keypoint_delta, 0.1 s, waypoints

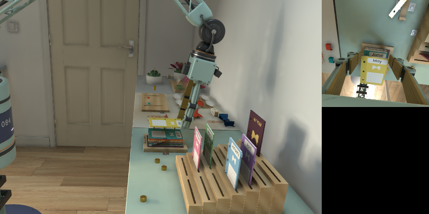R 110 357 1007, -21 98 -1, 6 0 -100, 90. Base. Camera 466, 2 30 95, 100 -6 0

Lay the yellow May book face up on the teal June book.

R500530500501500489499500511 B500500500
